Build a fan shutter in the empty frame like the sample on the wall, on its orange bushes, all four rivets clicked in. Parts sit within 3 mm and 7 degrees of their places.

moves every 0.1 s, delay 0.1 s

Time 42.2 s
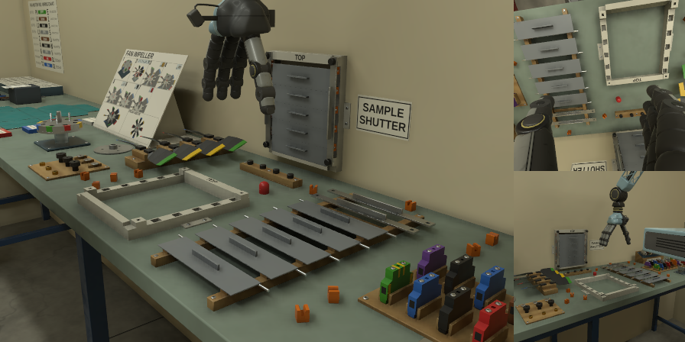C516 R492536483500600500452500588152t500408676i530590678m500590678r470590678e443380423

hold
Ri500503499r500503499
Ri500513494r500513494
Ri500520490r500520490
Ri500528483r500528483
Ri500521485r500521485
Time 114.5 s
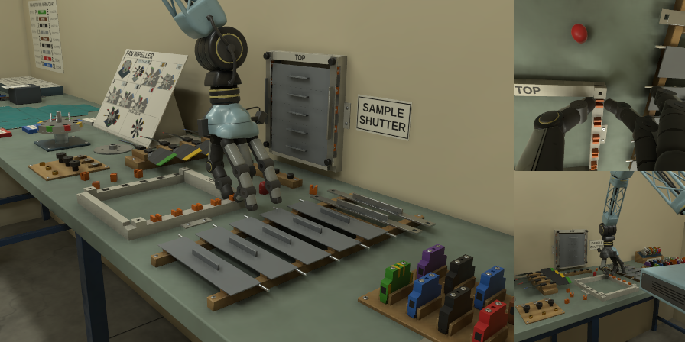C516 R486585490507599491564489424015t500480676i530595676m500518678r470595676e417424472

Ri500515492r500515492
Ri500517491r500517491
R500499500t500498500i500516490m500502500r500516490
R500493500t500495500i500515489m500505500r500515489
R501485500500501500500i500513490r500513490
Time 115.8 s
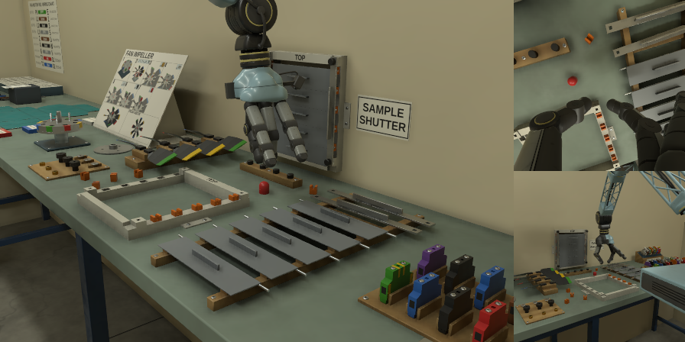C516 R505568500509599492527490404025t500475676i530625657m500523678r470624657e415425475

R547504525502531494500
R542507522502527494500
R531514516501519495500
R520520509501512497500
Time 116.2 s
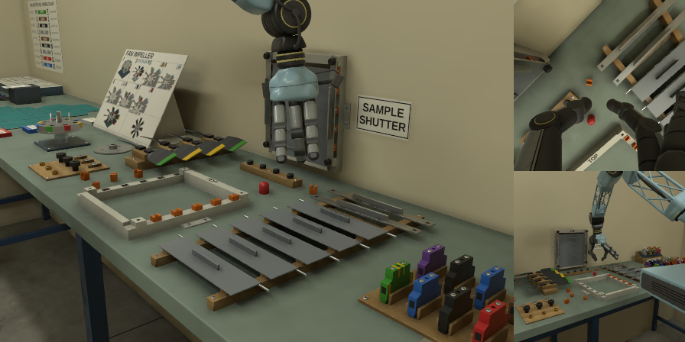C516 R524570510513599490483493402025t500475676i530625657m500523678r470624657e421441488

R510523505501506498500
R504521501
R500513500
hold
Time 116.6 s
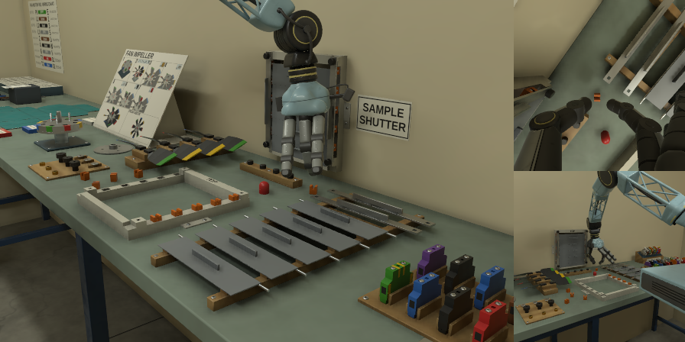C516 R530578513514598489471494405025t500475676i530625657m500523678r470624657e425450493

hold
R500500500
hold
hold
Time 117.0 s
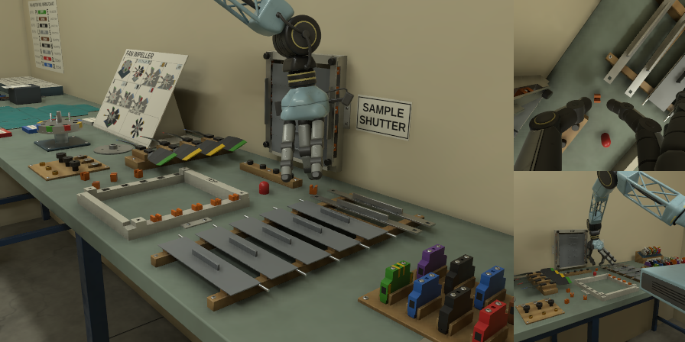C516 R530580513515598490471494404025t500475676i530625657m500523678r470624657e426450493

hold
R499504500t500501500m500499500
R499509500t500503499i500499501m500496499r500499501
R499516500499501500500t500501500i500500499m500499500r500501500
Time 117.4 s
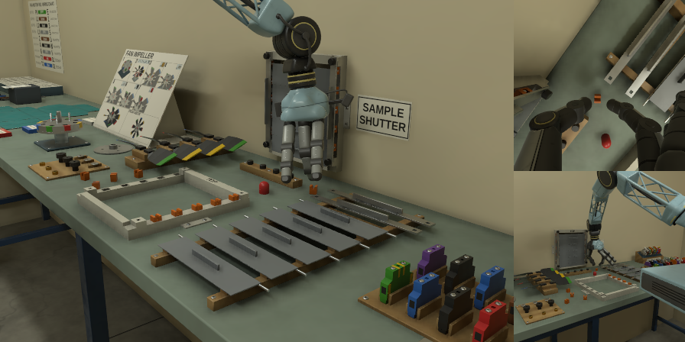C516 R529581513515598490471494404023t500475676i530625657m500522678r470624657e426451493

R499519500t500503499i500499501m500497499r500499501
R499517500t500506499i500495504m500492498r500496503
R500510500t500502501i500501500m500499501r500500499
R500504499t500503501m500498502r500503497
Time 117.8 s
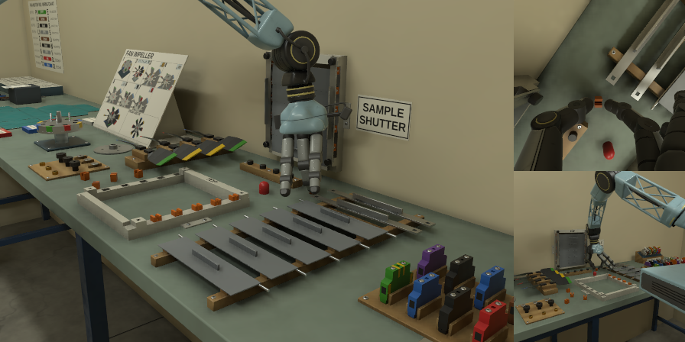C516 R529587513514598489470493405015t500479675i530622659m500517676r470620661e427454495

R500502500t500503501m500498502
Rt500505500m500495500
Rt500502500m500497499
Rt500506498i500497503m500491496r500502498
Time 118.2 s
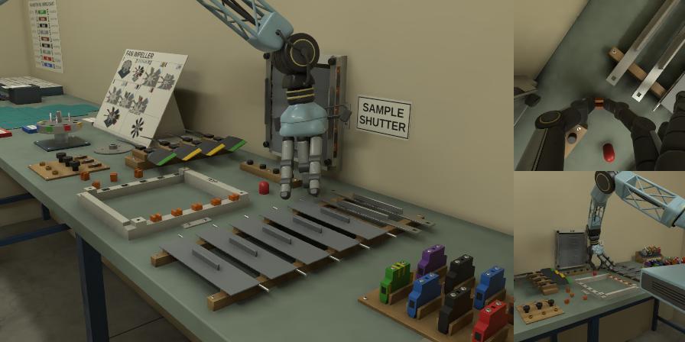C516 R529588513515598489470494405011t500481676i530625657m500516679r470621661e427455495

Rt500509496i500493506m500485493r500498502
Rt500512495i500493506m500483493r500494505
Ri500492506r500493506
Ri500492506r500492506
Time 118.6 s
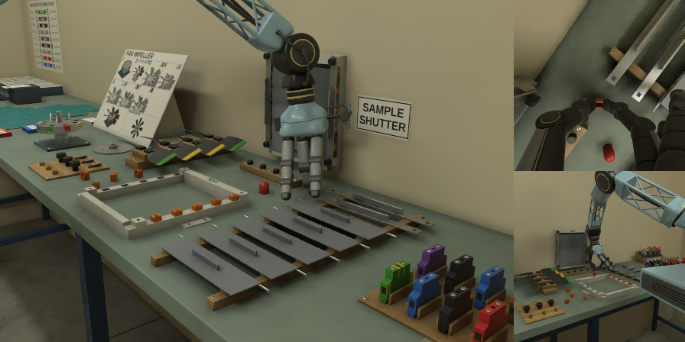C516 R529588513515598489470494405008t500483675i530618662m500514677r470617664e427455495

Ri500492506r500494504
R500499500i500492505r500495503
R500493500i500492505r500496502
R499484500i500493504r500495503
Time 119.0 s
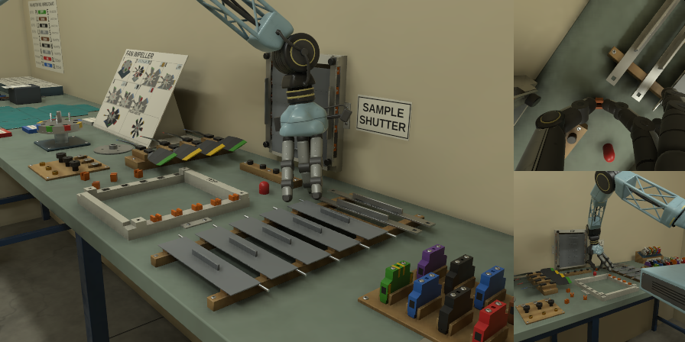C516 R529588513514598489470494405008t500483675i530608670m500514677r470608670e427455495

R495470501500498500500i500493504r500493504
R487462503500496500500
R471465507500490500500i500495503r500495502
R456476510500485500500
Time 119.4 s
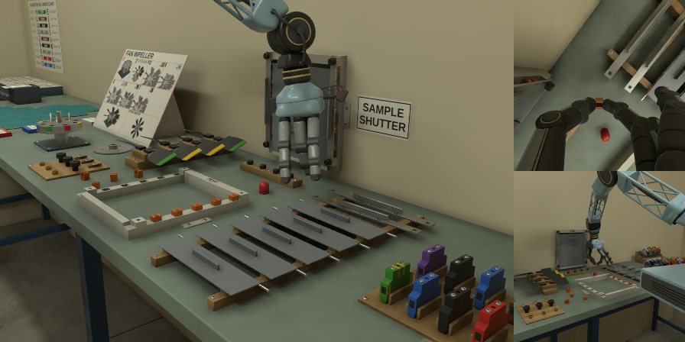C516 R526576514515598490474494404008t500483675i530601674m500514677r470602674e423448493

R444486514500481500500i500497501r500496502
R438491516500478500500i500499500r500495502
R436495516500477501500
R436497516499478501500i500497501
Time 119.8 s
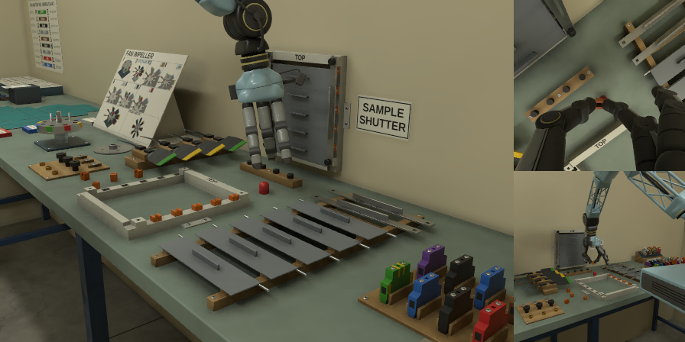C516 R500570521518598496507495400008t500483675i530598675m500514677r470595676e405430486

R437500516499478501500
R435502517500477500500
R436504516500478500500
R438505515500478501500
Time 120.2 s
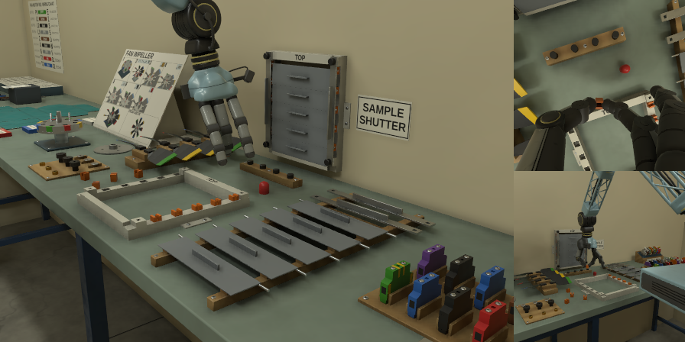C516 R477571526519598501534494406008t500483675i530595676m500514677r470594676e395423482

R444506515500480501500
R452507512500483501500
R465512508500488501500
R478518506500492501500
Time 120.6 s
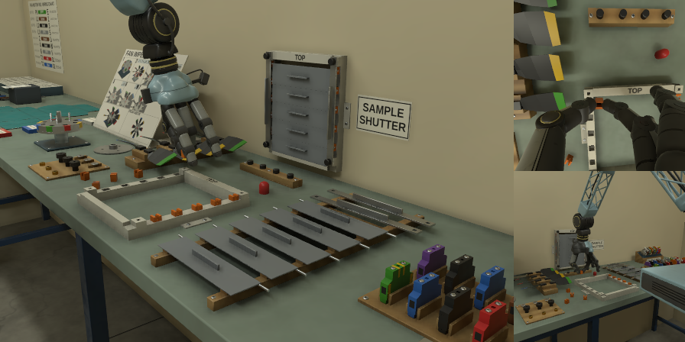C516 R454574532518598506559494419008t500483675i530595676m500514677r470594676e386418478

R491521503
R496520501
R499513500
R500506500
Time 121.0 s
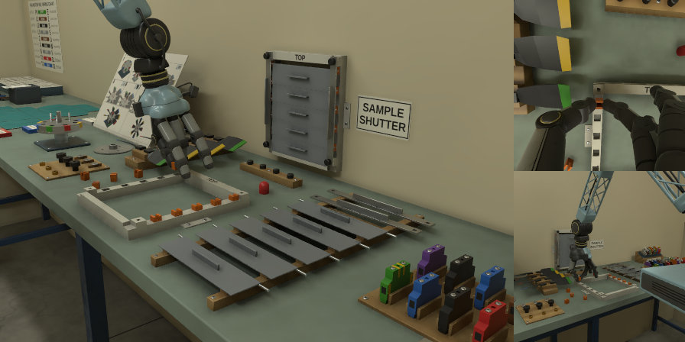C516 R451581533517598506561494421008t500483675i530595676m500514677r470594676e387421481

hold
hold
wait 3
R501500500500499500500
R502501501
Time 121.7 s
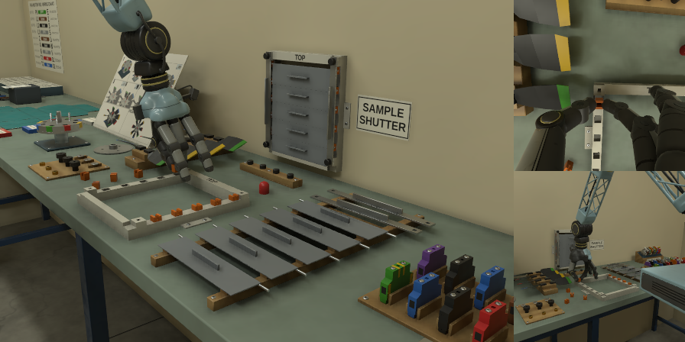C516 R451582533517598506561494421008t500483675i530595676m500514677r470594676e388422482

R503502502500499500500
hold
R500503500
R499504498
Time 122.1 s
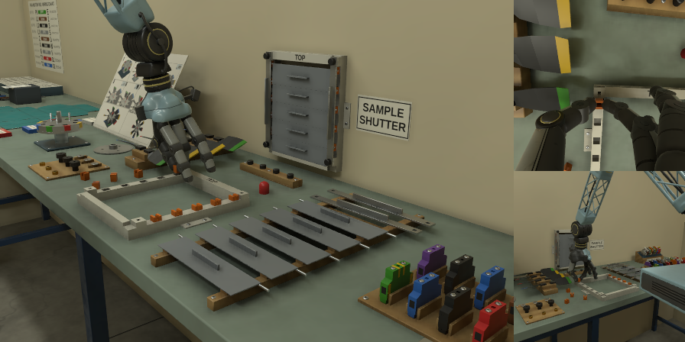C516 R452583534517598506562494422008t500483675i530595676m500514677r470594676e389422482

R499505498
R500505499
R500504500
hold
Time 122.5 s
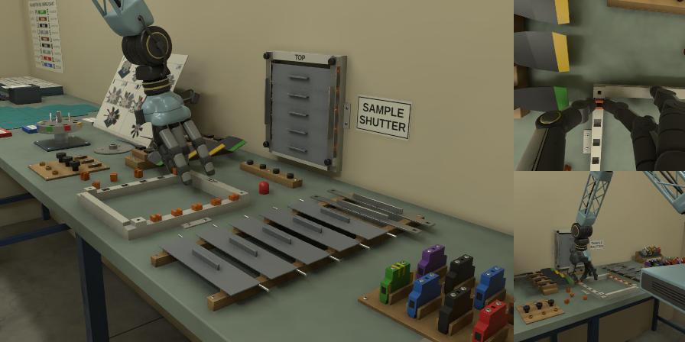C516 R451584533517598506562494422008t500483675i530595676m500514677r470594676e389423483

R500501500
hold
hold
Rt500506498m500492497
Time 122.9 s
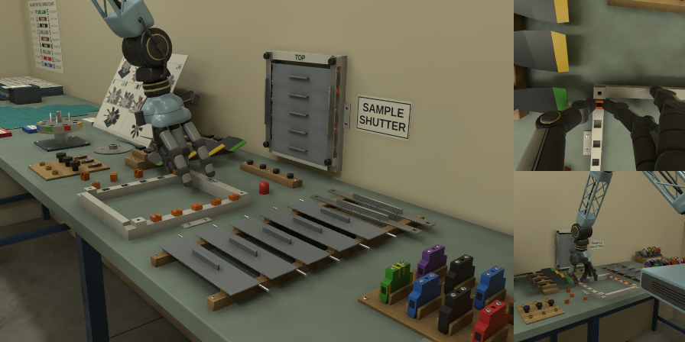C516 R451585533517598506562494422008t500483675i530595676m500514677r470594676e389423484

Rt500499500m500499500
Rm500501500
Rt500499500
Rt500499500m500501500
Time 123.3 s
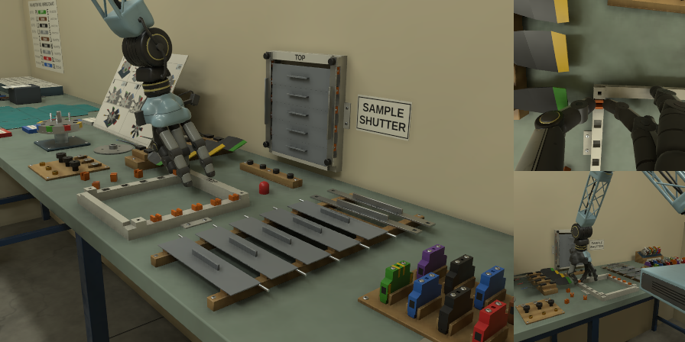C516 R451585533517598506562494422011t500481676i530595676m500516678r470594676e389423484

hold
Rt500498500m500501500
Rm500501499
hold
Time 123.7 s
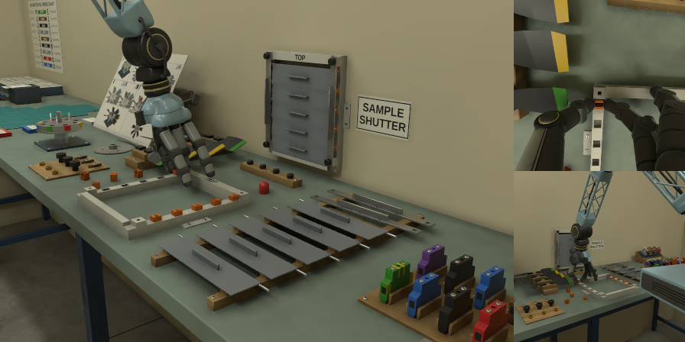C516 R451585533517598506562494422013t500480676i530595676m500517678r470594676e389423484

Ri500514492m500502500r500514493
Ri500517491r500520489
Ri500517490r500522486
Ri500515490r500516489
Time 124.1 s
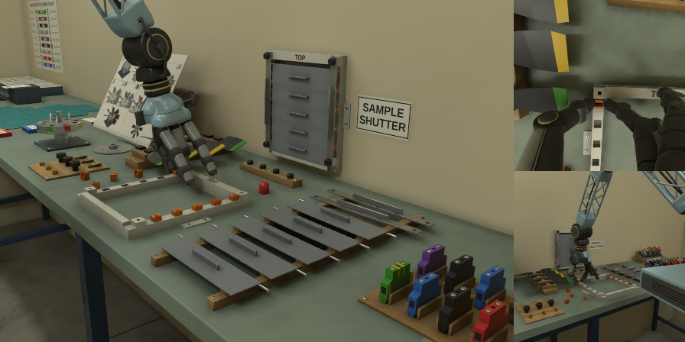C516 R451585533517598506562494422016t500479676i530608669m500518678r470609669e389423484

Ri500513490r500511491
Ri500510492r500506495
R500496500t500496500m500504500r500502498
R500489500t500493500m500507500r500505496
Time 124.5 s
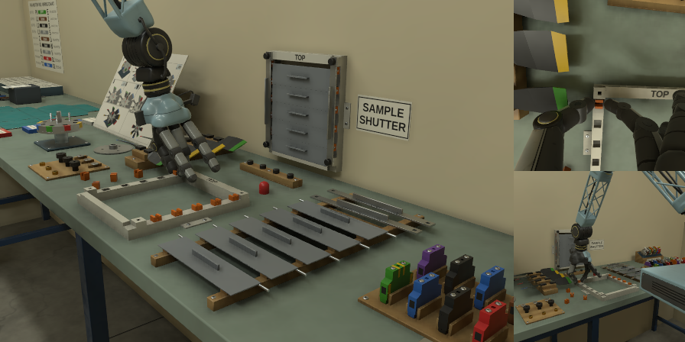C516 R451585533517598506562494422016t500479676i530623659m500519678r470620661e389423484

R498478501500501500500
R494468502500504500500i500501499
R485468506499510501500r500501499
R474478511498518502500
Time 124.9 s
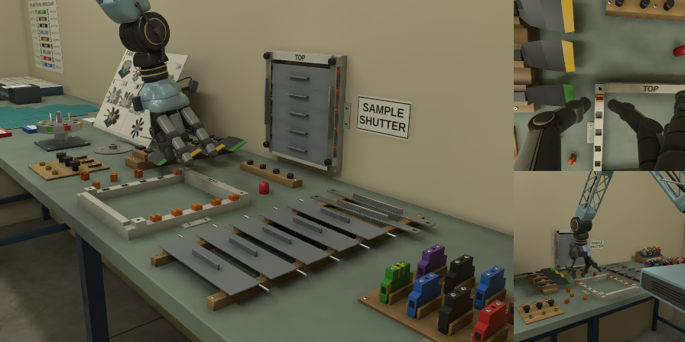C516 R450575534517598506559495420029t500473676i530624657m500525678r470625657e385420480

R464489515497525503500e465505509
R457497518498530504500e464510514
R458502517498530504500e467513516
R465510514499524504500e475515517
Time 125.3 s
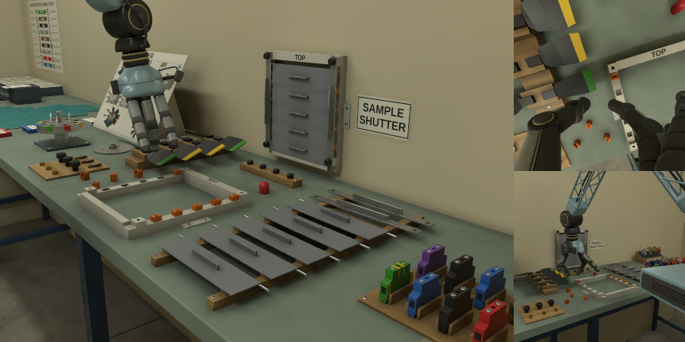C516 R433571541512599497522494403030t500472676i530624657m500525678r470625657e368421483

R476516511499517503500e486514515
R488519505
R496518501500503501500
R500512500
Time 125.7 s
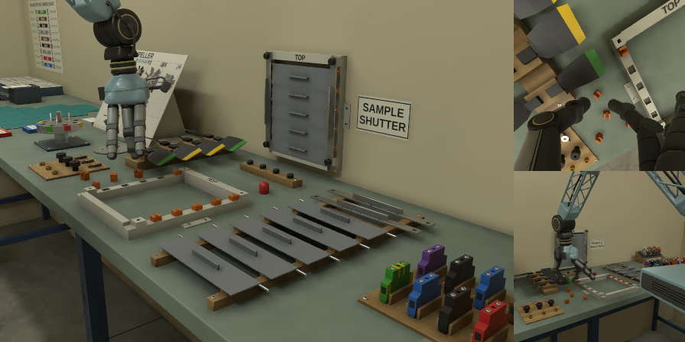C516 R426577543509599494507493400030t500472676i530624657m500525678r470625657e364426488

R501505499
hold
hold
R500500500
hold
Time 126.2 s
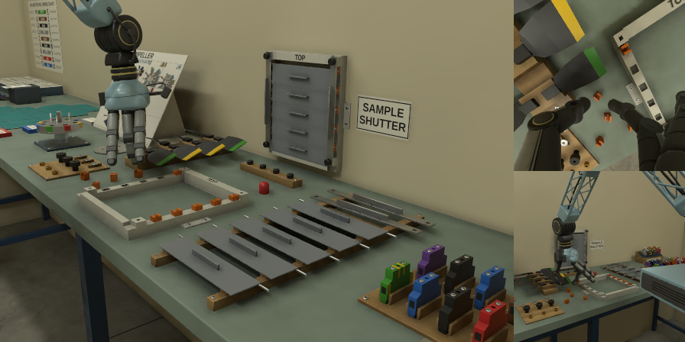C516 R426580543509599494507494400030t500472676i530624657m500525678r470625657e365427489

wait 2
R501504500t500501500m500499500
R501510500t500503499i500499501m500496499r500499501
R501517499500499500500t500501500i500501500m500499500r500500499
R500519499t500502499i500500501m500498499r500499500
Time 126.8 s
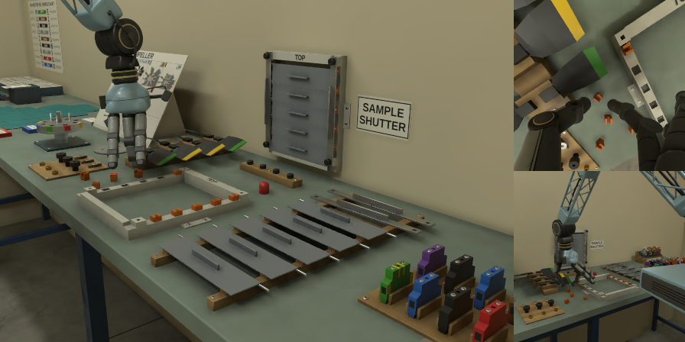C516 R427582543509599494507494400027t500473676i530624657m500524677r470624657e366428491

R500516499500499500500t500506499i500495504m500493498r500496503
R500511500t500502501i500499500m500499501r500501499
R500505500t500505501i500502498m500497502
Rm500495502
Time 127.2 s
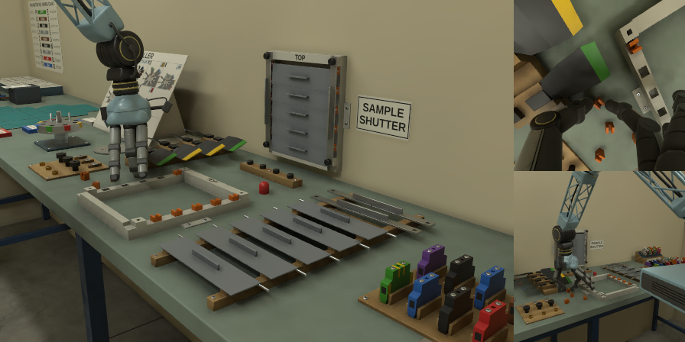C516 R427588543509599494508493401021t500476676i530622659m500521677r470623658e367432494

Rt500505500i500502499m500495500
Rt500502499m500497499r500501500
Rt500506497i500496503m500492496r500499502
Rt500510496i500493506m500485493r500493506
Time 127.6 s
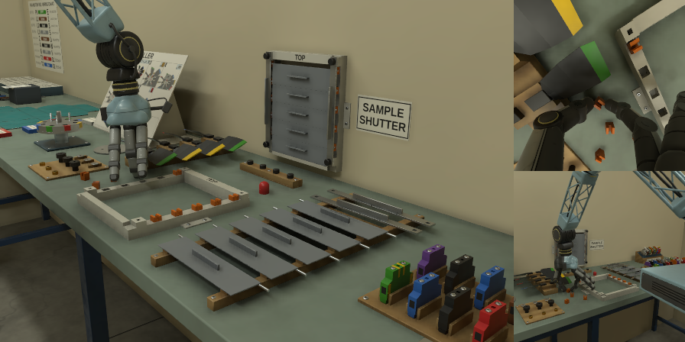C516 R427588543509599494508494401017t500479676i530625656m500519679r470625656e367432494

Rt500511496i500493506m500482493
Rt500510497i500492506r500492506
R500500500i500492506r500492506
Ri500492506r500492506
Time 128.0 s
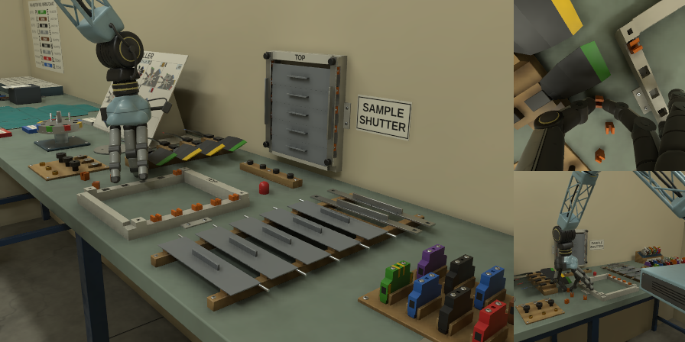C516 R427588543509599494508494401009t500482675i530616664m500514677r470617663e367432494

Ri500492505m500486494r500492505
Ri500492505r500492505
R500499500i500492505r500492505
R500493500i500492505r500492505
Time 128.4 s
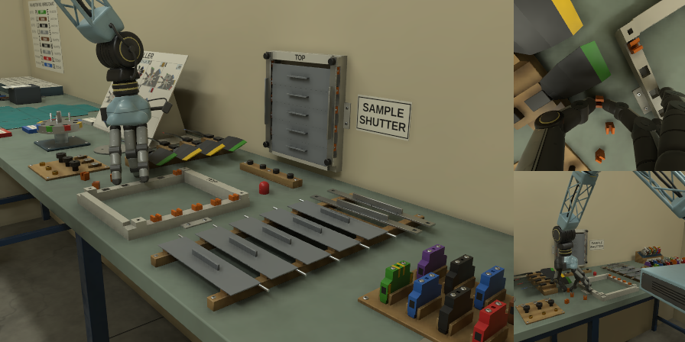C516 R427588543509599494508494401008t500482675i530606671m500514677r470607670e367432494

R500485499i500493504r500492504
R502473497500498500500
R506466494500494500500r500495502
R515471486500486500500
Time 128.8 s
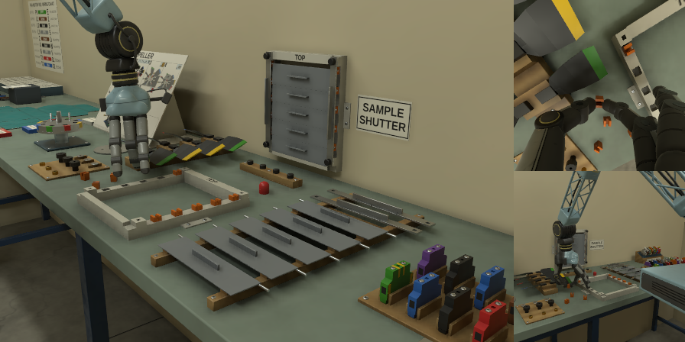C516 R427581543509599495510494401008t500482675i530599675m500514677r470598675e366429491

R523482476499477500500
R530493470499471500500
R532499469500469500500
R526506474500474500500
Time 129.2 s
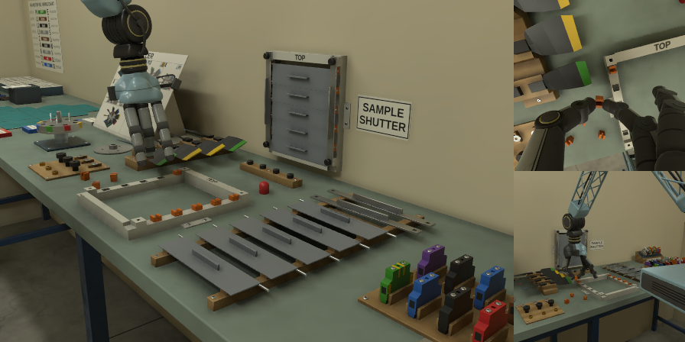C516 R437574534510599498542493409008t500482675i530599675m500514677r470596676e374420482

R519511481500481500500
R509516490500490500500
R504518496
R501513499
